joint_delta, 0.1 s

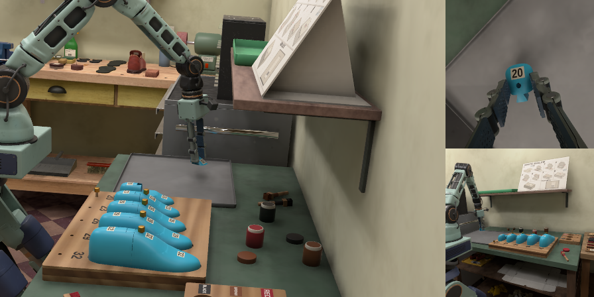R joints -15 36 13 97 -14 40 60, 545 227 76, 15 5 -99, -41 -90 -11, 34. Torso joints 291. Base. Camera 593 -1533 573, 2 97 -26, 100 0 8

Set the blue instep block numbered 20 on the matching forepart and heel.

R573450525572496491420492 B500500500
